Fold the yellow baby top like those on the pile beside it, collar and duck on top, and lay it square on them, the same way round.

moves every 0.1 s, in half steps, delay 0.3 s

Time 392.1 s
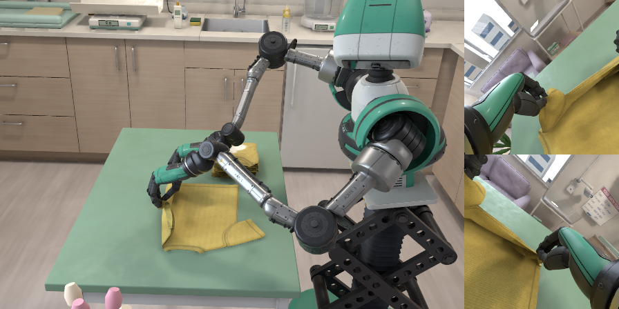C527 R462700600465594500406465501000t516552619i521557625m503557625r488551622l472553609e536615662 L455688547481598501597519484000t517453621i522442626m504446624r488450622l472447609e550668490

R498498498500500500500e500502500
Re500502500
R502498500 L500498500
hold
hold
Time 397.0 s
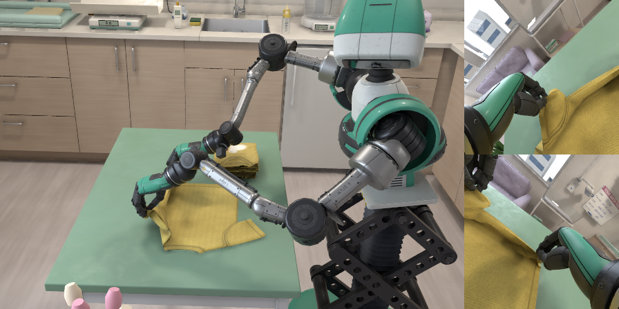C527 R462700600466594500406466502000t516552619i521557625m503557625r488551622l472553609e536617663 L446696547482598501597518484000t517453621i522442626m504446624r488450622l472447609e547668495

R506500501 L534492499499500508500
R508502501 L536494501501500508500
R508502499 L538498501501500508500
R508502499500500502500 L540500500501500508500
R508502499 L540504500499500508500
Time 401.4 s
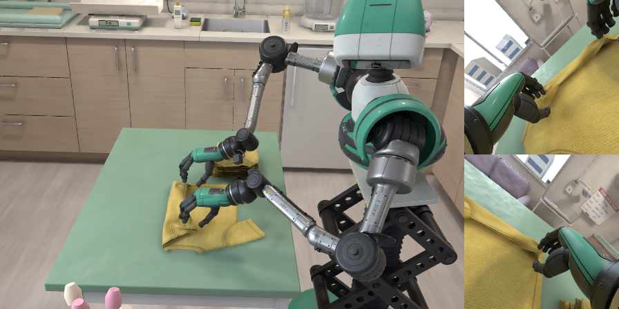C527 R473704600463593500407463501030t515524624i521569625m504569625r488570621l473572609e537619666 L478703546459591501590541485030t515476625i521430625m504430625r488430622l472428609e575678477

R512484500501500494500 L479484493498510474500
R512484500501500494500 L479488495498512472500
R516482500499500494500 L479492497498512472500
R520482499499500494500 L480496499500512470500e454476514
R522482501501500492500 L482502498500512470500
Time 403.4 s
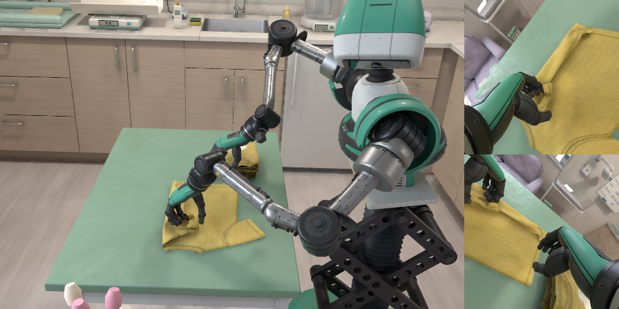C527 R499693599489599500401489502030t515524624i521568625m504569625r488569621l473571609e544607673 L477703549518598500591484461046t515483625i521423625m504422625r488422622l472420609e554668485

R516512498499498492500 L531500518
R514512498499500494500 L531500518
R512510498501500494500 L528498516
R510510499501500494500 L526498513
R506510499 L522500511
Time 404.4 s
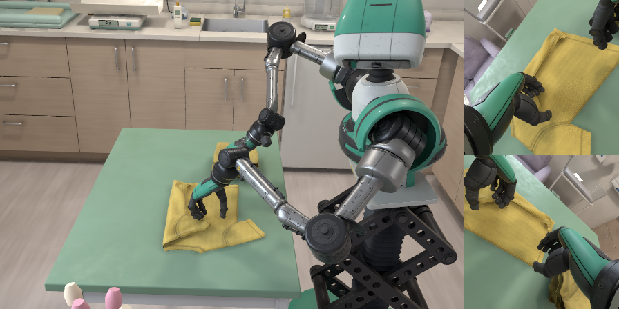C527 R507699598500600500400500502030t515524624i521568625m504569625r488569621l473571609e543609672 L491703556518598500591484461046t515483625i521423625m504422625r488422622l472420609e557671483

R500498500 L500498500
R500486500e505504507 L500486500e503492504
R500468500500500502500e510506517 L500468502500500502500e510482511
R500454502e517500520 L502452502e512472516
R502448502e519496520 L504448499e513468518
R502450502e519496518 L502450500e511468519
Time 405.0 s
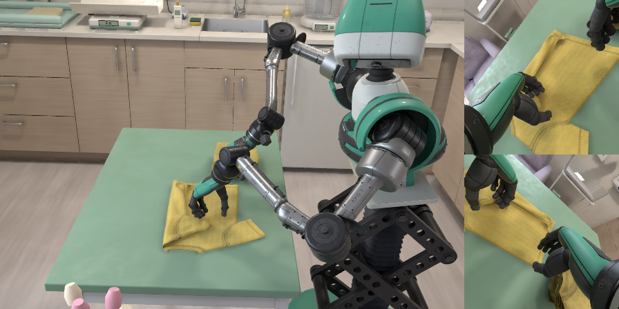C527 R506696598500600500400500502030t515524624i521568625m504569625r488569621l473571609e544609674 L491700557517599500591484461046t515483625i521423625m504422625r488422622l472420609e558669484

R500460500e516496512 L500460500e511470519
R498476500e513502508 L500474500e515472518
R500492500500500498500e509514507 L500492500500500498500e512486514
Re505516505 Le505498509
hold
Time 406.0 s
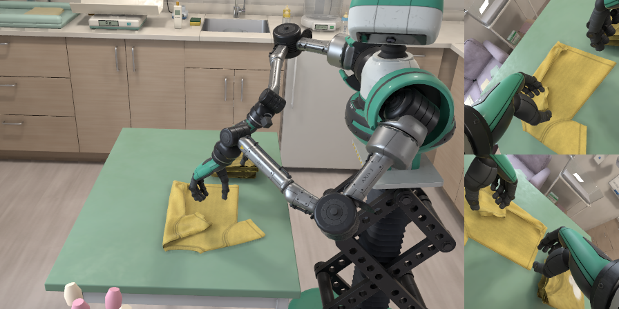C527 R507684598501600499400501501030t515524624i521568625m504569625r488569621l473571609e549610679 L491689557518598500591483461046t515483625i521423625m504422625r488422622l472420609e562661490

R502510500500498502500 L538496483499494504500t500495500i500504500m500505500r500505500l501505500
R502514500i500501500 L544498480499492504500t500497500i500504500m500505500r500505500l501505500
R504516499500498502500 L550500479499490506500i500504500
R502518500500498502500 L552504481499490506500t500496499i500501500m500501500l500502500
R502520500500498502500 L554506480499490506500t501488497i500504499m500502499
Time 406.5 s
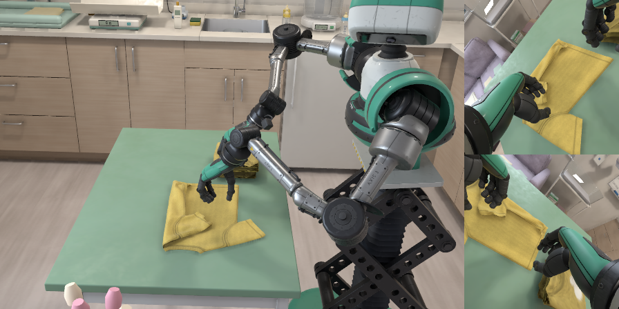C527 R507686598500600499400500500027t515526624i521567625m504568625r488569621l473570609e549611678 L498688553515599500593486466031t515476625i521429625m504430625r488429622l473428609e568661484

R502522500500498502500 L554510480499488506500t501500500i500501500m500501500
R504524499500496502500 L552514481499488508500t500504501
R504524499 L548518483499488508500
R502524500500498502500 L544522486499490506500
R502524500500498502500 L539524489499490506500
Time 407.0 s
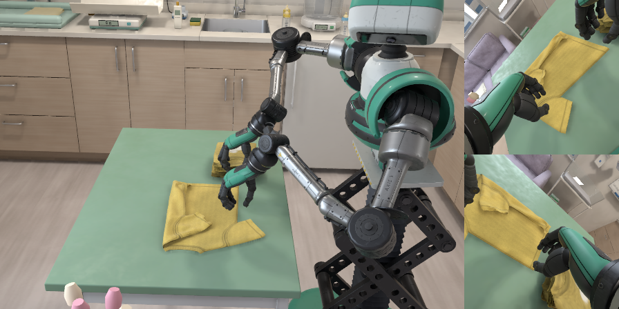C527 R507692598498600500400498498027t515526624i521568625m504568625r488569621l473570609e548614678 L512690547507600501597493475025t516472624i521432625m504432625r488431622l473430609e582661475

R502524500 L533526489499490506500
R502524500500498502500 L527528492501490506500
R502524500 L520530495499490506500
R500522500500498502500 L514530498499490506500
R500518500 L508526499499492506500
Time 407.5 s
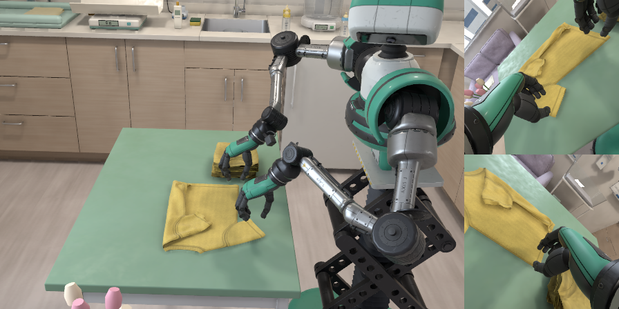C527 R508699598497600500400497496027t515526624i521568625m504568625r488569621l473570609e548618677 L521697544501600501599499485027t515474625i521432625m504432625r488431622l473430609e593660470

R502514500500498500500 L504520499501494504500
R502508500 L502512500
L502504500
hold
hold
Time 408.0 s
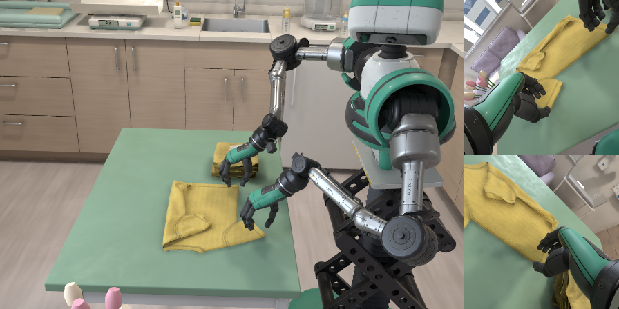C527 R508703598496600500400496495027t515526624i521568625m504568625r488569621l473570609e548620676 L523703544496600501600504491027t515474625i521432625m504432625r488431622l473430609e597661470

R500502500 L500504500
R500508502 L498508502
R500512502 L499512504
R498512500 L501512504
R500514500 L500514502
R500514500 L500514502
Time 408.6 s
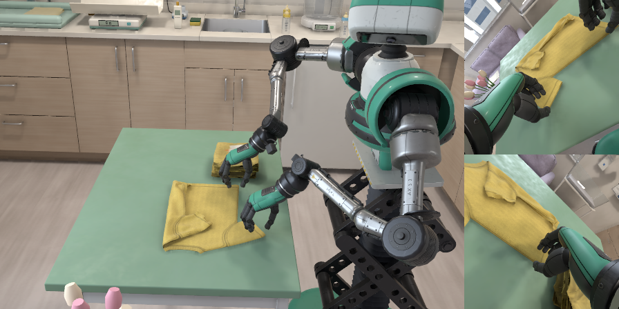C527 R508704598496600500400496495027t515526624i521568625m504568625r488569621l473570609e548621676 L523704544497600501600503491027t515474625i521432625m504432625r488431622l473430609e598662470

R500512500 L500512502
R500508500 L500508502
R500504502 L500504502
hold
hold
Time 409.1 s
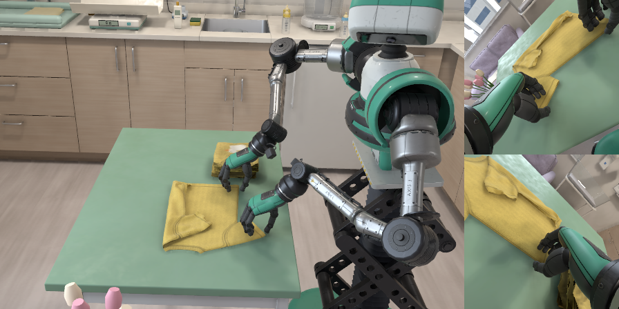C527 R508708598496600500400496495027t515526624i521568625m504568625r488569621l473570609e548623675 L523708544496600501600504491027t515475625i521432625m504432625r488431622l473430609e598663472

Lt501500500m501499500
Rt500502500i500498500m500498500r500498500l500498500 L500504500t501498500i500502500m500501500r500502500l500502500
R498500500t500505499i500497499m500499500r500494500l500494500 L498504500t501496499i500501500m500501500r500506500l500505500
R496502499t501512497i500494498m500497499r500494500 L496504501t501489497i500504499m500503499l500505500
R494502499t502520494i500490497m500495498r500495500l500496500 L494504501t502480495i499508498m500505499
Rt500498501i500501501m500499500r500499500l500499500 Lt503474490i499513496m500507498
R496500501t499494503i500501502m500498501 L496502501t502478491i499512496m500506498r500501500l500502500
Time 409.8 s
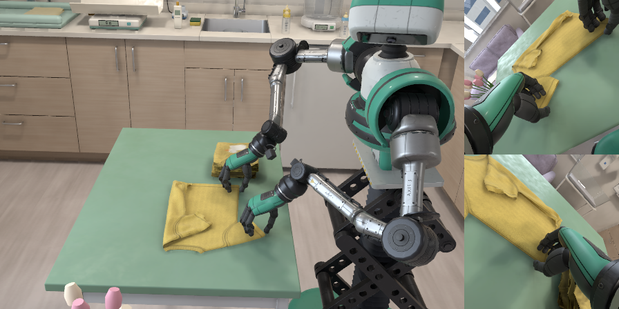C527 R508709598496600500400496495019t515531623i521564624m504567625r488564621l472565609e548623675 L523708545497600501600503491021t515470623i521434625m504434625r488436622l472434609e598663472

R496500501t500499501i500500501m500500501r500498500l500498500 Li500509497m500506498r500503500l500503500
R496500499t502517494i500491497m500495499r500497500l500497500 L496500501i500510497r500503500l500503500
R496502499t503528488i499485494m500492497r500496500l500496500 L494500499t502490496i500511497r500503500l500503500
R494500499t502521490 L494500499t502491497i500512497m501503500r500503500l500503500
Rm500495498r500497500l500498500 L496500501t502491496m501503500r500503500
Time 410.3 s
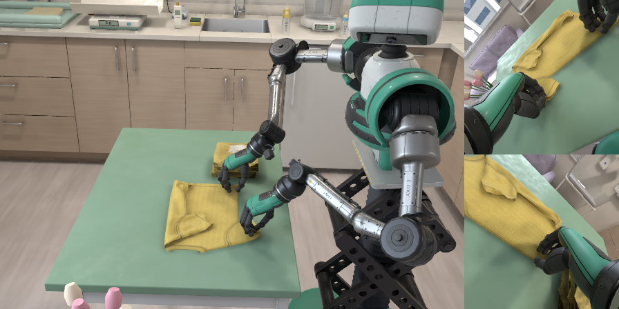C527 R507709598496600500400496495010t516537623i521561625m504563625r488562621l472563609e547623675 L522709545497600501600504491000t516450617i521440623m504442622r488439622l472437609e598664472

Rt502514493i500489496 Lt502489495i499511496m500504500r500503500l500503500
R498500500i500488496m500497500r500498500l500498500 Lt502491496i499509496r500503500l500503500
Rt502515493 Lt502490495i499510496m500504499
Ri499489496m500497499r500498500l500498500 L498500500t503488495i499511496m500504499r500502500l500502500
Ri499488495m500496499r500498500l500498500 Lt503489495
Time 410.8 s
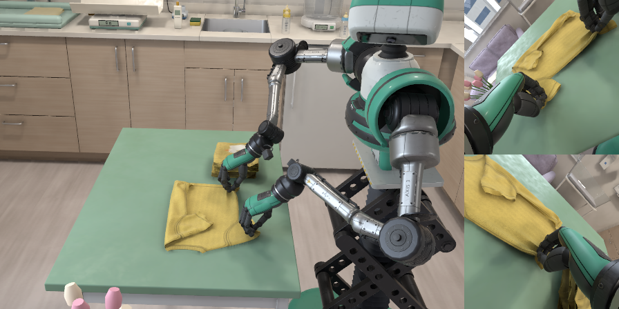C527 R506709598496600500400496495000t516550619i521556623m504556622r488557621l472559609e547623675 L521708545497600501600504491000t515449618i521444624m504445623r488444622l472442609e597664473

Rt500485506i500502501m500502502r500501500l500501500 Lr500501500
Rt501490505m500503502r500499500l501500500 Lt503491496i499510496r500502500l500501500
Rt502501500i500495498m500501500l500499500 Lt502494497i499509497m501503499
Rt503517492i500490496m500497498 Lt503491496i499510496m501504499
Rt503523489i499488495m500494498l500499500 Lt504486493i499513495m501505498
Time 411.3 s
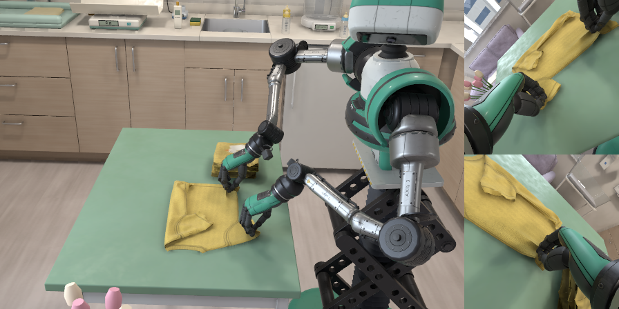C527 R505709598496600500400496495000t515544622i521557625m504556624r488556621l472558609e547623675 L521708545496600501600504491000t515449619i521444624m504445623r488446622l472444609e597664473

Li500514495m500505498l500501500
Ri499488495 Lt504485493
Ri500486495r500499500l500499500 Lt504485492i499514494m500506498
Rt504517491m501496498 L500502500t504484492r500501500l501501500
Rt504517491 Li498514494
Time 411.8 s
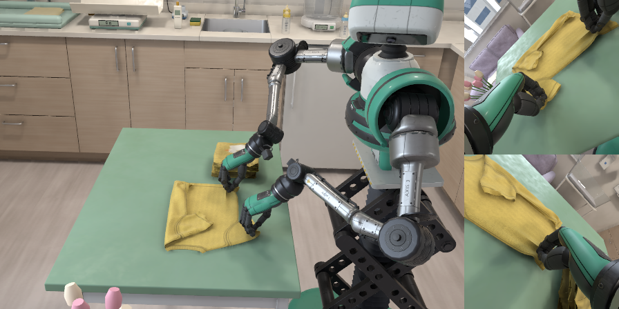C527 R505709598496600500400496495000t514551620i520557624m504554624r488554621l472556609e547623675 L520708545496600501600504491000t515449619i522445625m504446624r488448622l472446609e597664473

Ri498486494m501495498r500499500l500499500 Lm500506497
Rm500495498 Lr500501500l500501500
Rt500490505i499500501m499501502r500498500l500497500 Lt504483491m501507497
Rt500493505i499497501m500498502r500495500l500494500
Rt500496503m500497501
Rt500502501i500494500m500495500r500496500
Ri500493499m500494500
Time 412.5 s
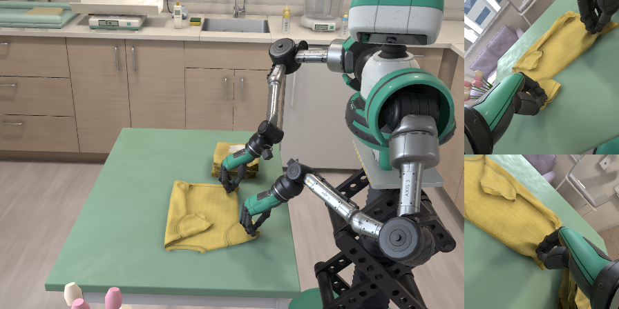C527 R505709598496600500400496495000t515547623i522556625m504554625r488552622l472553609e547623675 L520708545496600501600504491000t514449620i521445625m504446624r488449622l473447609e597664473

Ri500492498
Rt502514495i498488496m501494497
Rt503527488i498483493m501492495
Rt505535483i497479491m501490495
hold
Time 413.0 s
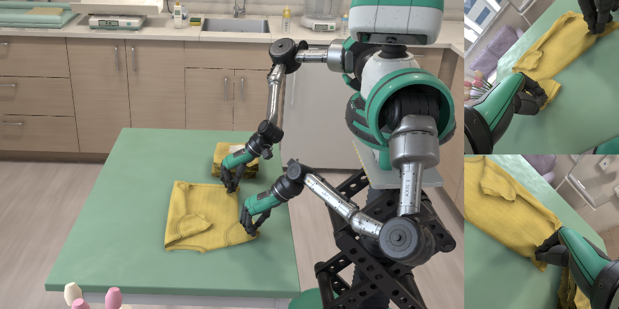C527 R505708598496600500400496495000t514544625i522552626m504549626r488547622l472549609e547623675 L520708545496600501600504491000t514449620i521445625m504446624r488449622l473447609e597664473

Rt505532484
Rm499491495
hold
R500500500 L500500500
R498496500 L498496500
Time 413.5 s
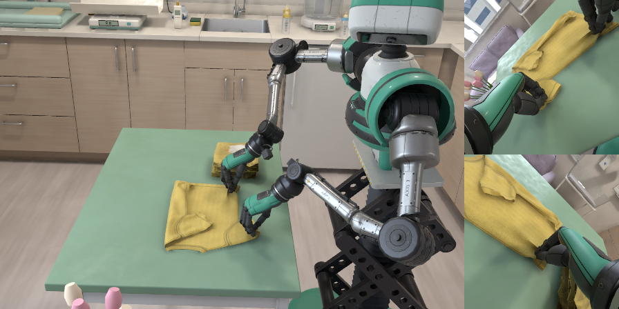C527 R505708598496600500400496495000t515547624i522551626m506548626r488547622l472549609e547623675 L520708545496600501600504491000t514449620i521445625m504446624r488449622l473447609e597664473

R498490500m501491495 L498490500
R498484500 L498484500i499515494
R498482500 L498482498
R500484500 L498484498
R500488500 L500490500l500501500
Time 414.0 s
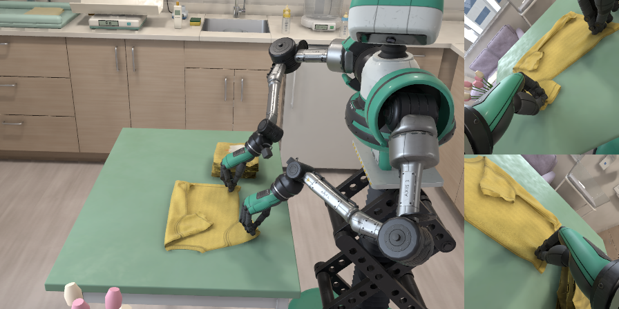C527 R505707598496600500400496495000t513548624i522551626m503547625r488547622l472549609e547622675 L520707545497600501600503491000t514449620i521445625m504446624r488449622l473447609e596664473

Rt502496501i499500500m502503500r500504500l500503500 L500494500r500501500
Rt502495501l501504500
Rt502496500
Ri499497499l500502500
Rt501501499i499496498
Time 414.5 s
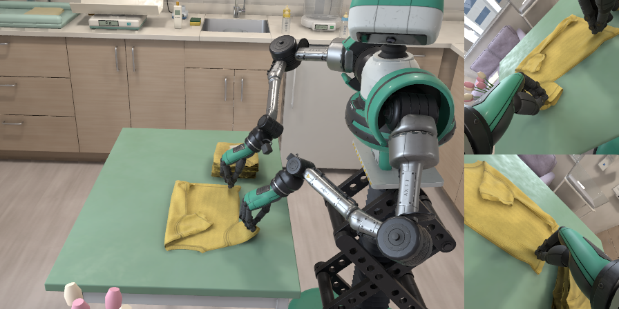C527 R505704598496600500400496495000t514545625i522553626m504549625r488550621l472551609e548621676 L520704545497600501600503491000t515449620i523446625m504446624r488450622l472448609e596663472

Rt501503499i499496498
Rt500502499i500497499
Rt500502499
hold
hold
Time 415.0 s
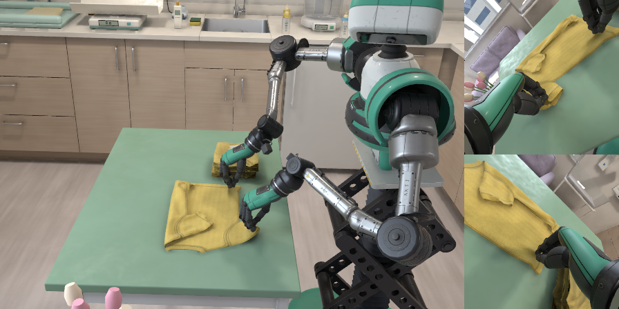C527 R505704598496600500400496495000t515544624i522553626m504549625r488551622l472553609e547621676 L520704545497600501600503491000t515449620i523446625m504446624r488450622l472448609e596663472

hold
Rm499501500
Rt500501499
Ri500497499
hold
Rt500502499
Rt500499500i500500499m500502501r500502500l500502500
R502500498500500502500t500491501i501508501m500508501r500508500l499509501
R504500497t500482501i501517502m500513501r500511500l500512500
R506500499499500504500t500482501i500518501m501514500r500515500l500514500
R508498499t500488500i499512500m501512500r500511500l501508499
R508498497501500504500i498503499r500507500l501507500
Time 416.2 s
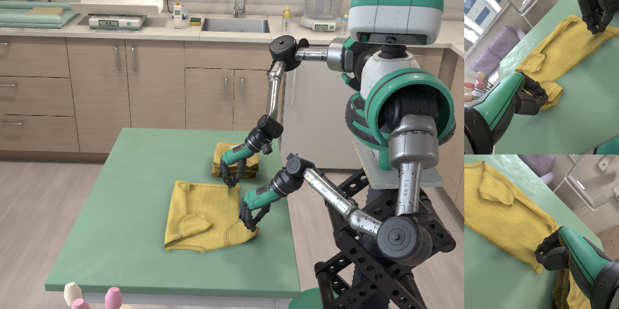C527 R505704598496600500400496495000t514541624i522554626m503553626r488554622l472556610e547621675 L520704545497600501600503491000t515449620i523446625m504446624r488450622l472448609e596663472

R508498497501500504500t501499500i499500499r500503500
R508500497499500504500l500502500 L500500500
R506500499i500499499
R506500497501500504500
R506498497
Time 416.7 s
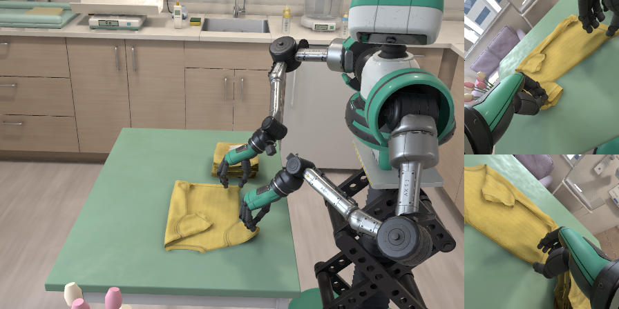C527 R507704597492600500400492495031t514524624i521570626m504569626r488569622l473572610e548622676 L520704545497600501600503491000t515449620i523446625m504446624r488450622l472448609e596663472

R504498497500500502500
R502502500
R502506500
R500510500
R500512500
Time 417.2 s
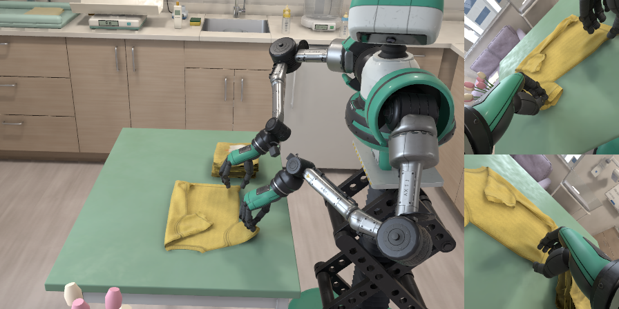C527 R508704596490599500401490495030t515524624i521569625m504569626r488570622l473572609e548622675 L520704545497600501600503491000t515449620i523446625m504446624r488450622l472448609e596663473

R500514500
R500514500
R500512500
R502510500
R502506500
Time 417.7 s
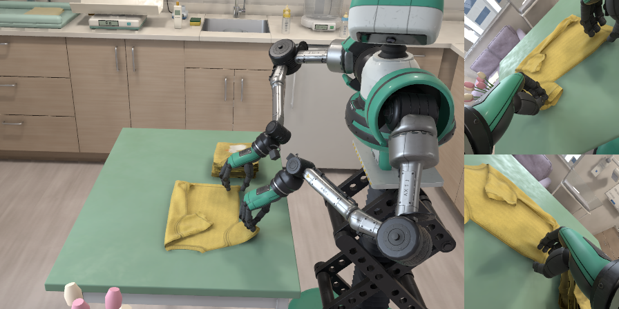C527 R508707596490599500401490495030t515524624i521569625m504569626r488570622l473572609e547624674 L520704545497600501600503491000t515449620i523446625m504446624r488450622l472448609e596663473

hold
R500506502
hold
Rm500498499
R498506500t501501500i500499500r500496500l500496500
R498506500500500502500t501508499i499496499m500497499r500494500l500494500
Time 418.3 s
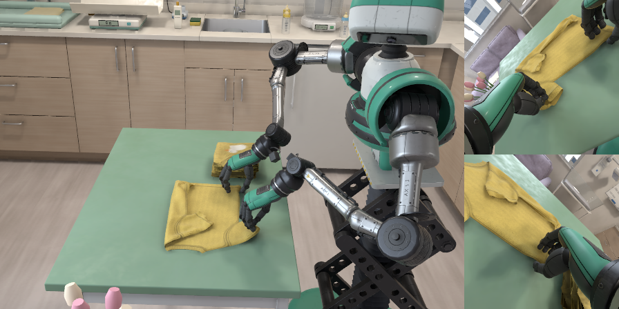C527 R508708596490599500401490495029t515525624i521569625m504568625r488570622l472571609e547625674 L520704545497600501600504491000t515449620i523446625m504446624r488450622l472448609e596663473

R496506501t502516496i499492498m500496499
R494506501t503525492i499487496m500494498r500497500l500497500
R494504499500500502500i500490497m500494498r500497500l500497500
R496500499t501516493i500490497m500493498r500497500l500497500
R498498500500500502500i500491498r500497500l500497500
R498498500t501513495m500495500r500497500l500497500
R496500501498500502500t501514494i500489496m500495499r500497500l500497500e497494496
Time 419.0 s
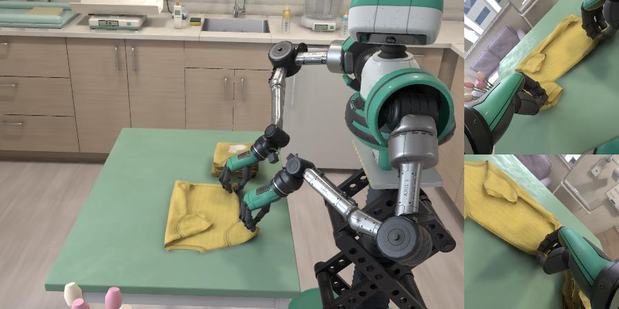C527 R507709596489599500401489495001t517544619i520559623m504561623r488562622l472564609e547625674 L520704545497600501600503491000t515449620i523446625m504446624r488450622l472448609e596663473

R494500499t501515494i500488496m500494499r500497500l500497500e495492495
Rt501516493i499487496m500494498r500497500l500497500e495492495
R496500501r500497500
R496500501500500502500t501517492i499485495m501493498l500498500
Rr500498500l500498500e493490493
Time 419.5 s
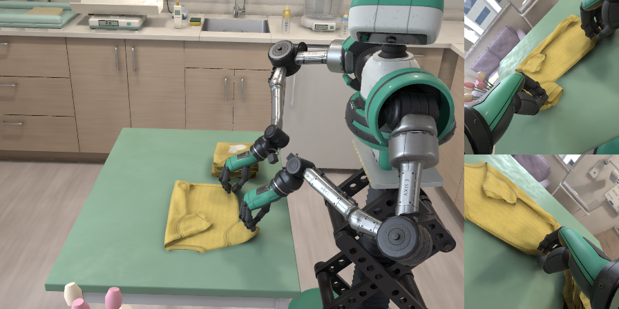C527 R506709596487599499401487495000t517545620i521559624m504558624r488558622l472559609e546624673 L520704545497600501600504491000t515449620i523446625m504446624r488450622l472448609e596663473

Rt502518492r500498500
Rt501519491i499484494m500493497r500498500l501498500e493486493
hold
Rt501519491r500499500
R500500500500500502500m500492497r500499500l500499500
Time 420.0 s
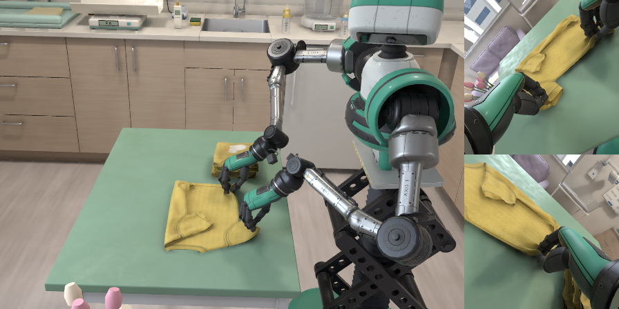C527 R505709596486599499401486495000t517545621i521559625m505557624r488554622l472556609e545622672 L520704545497600501600503491000t515449620i523446625m504446624r488450622l472448609e596664473

Rt502520490i500483493
Rr500499500l500499500
hold
hold
R500498500500500498500i499482493 L500496500
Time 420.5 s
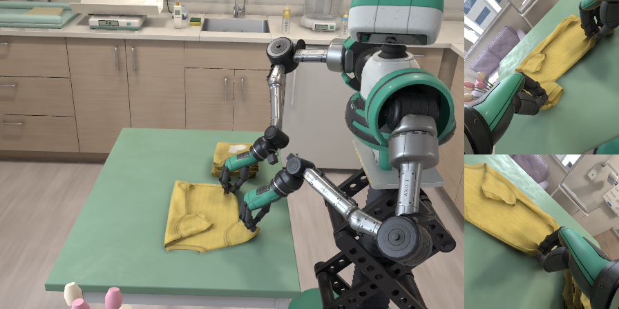C527 R505709596485599499401485495000t517545621i521559625m503556625r488552622l473554609e545621671 L520704545497600501600503491000t515449620i523446625m504446624r488450622l472448609e596663473

R500496500499500494500 L498492500499500496500
R498496500499500492500t501521490 L496490501499502494500
R496494501501500492500m501492497r500499500l500499500 L496488501499502492500
R496492501501500492500 L494486501501500492500
R496492499501500490500i497482493m501491496 L488484500501500492500
R494490501501500490500t501522489r500499500l500499500 L484484498501502490500
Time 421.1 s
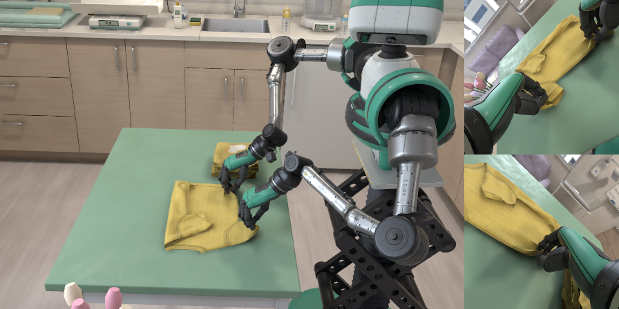C527 R505708596490600499401490495000t518545621i523558626m504556625r488552622l473554609e545620672 L519702545500600500600500491000t515449620i523446625m504446624r488450622l472448609e593664473

R494490501501500490500 L480482499501502490500
R492490501500500488500 L478480501500502488500
R490488499500500486500i498481492 L474482502500500488500m500507497
R488488500500500486500 L468482500498500488500
R486490500500500486500 L462484499500502488500
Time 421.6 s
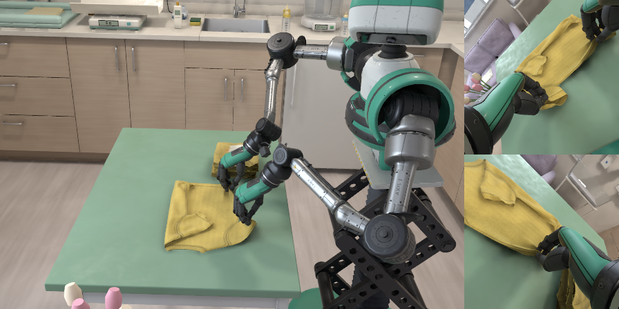C527 R504706596500600500400500495000t518544622i522558626m504555625r488550622l473552609e545617672 L515698545510600501599490490000t515449620i523446625m504446624r488450622l472448609e587664476

R484490500500500486500 L458486500500502488500t504483491
R484488500500500486500 L455486498500502488500e450492521
R484490500500500486500 L454488500500502486500e451490523
R482492500500500486500 L450492501500500486500
R482492502500500486500 L449494499500500488500
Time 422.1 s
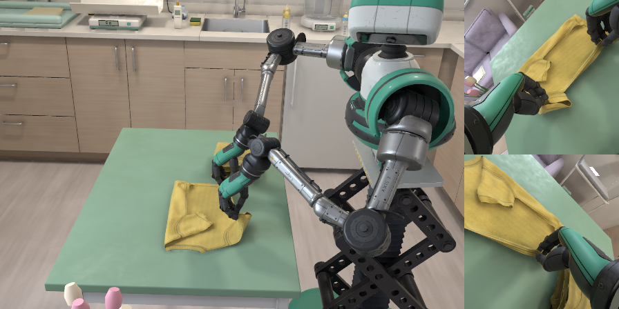C527 R501703596512599499401512495000t517544622i520559626m504555625r488550622l473552609e544614671 L507694545520598500597480489000t514449620i523446625m504447624r488450622l472448609e578665481

R482494500500500486500e492488485 L449496499500502488500
R482496500500500486500 L452498501500502488500
R482496500500500486500 L452502501500502488500
R484498500500500486500 L456506500500502488500
R486500502500500486500 L458508500500500488500
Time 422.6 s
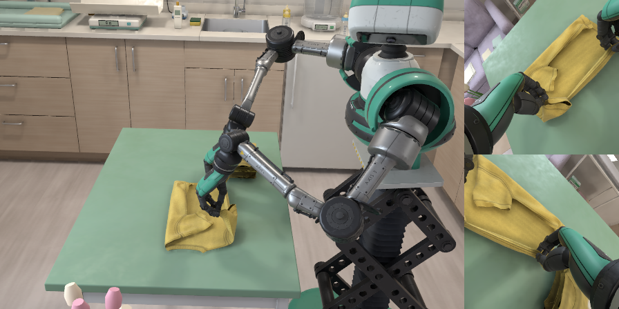C527 R496702597525597499403525495000t517544622i520559626m504555625r488550622l473552609e542611669 L494692545533594500594468487000t514449620i523446625m504447624r488450622l472448609e565662489

R488502502500500486500 L464510499500500488500
R488502502500500488500 L467510498499502490500
R490504499500500488500 L472512500499502490500
R492504499500500488500 L474514500501500490500
R494504501500500488500 L480514499501500492500
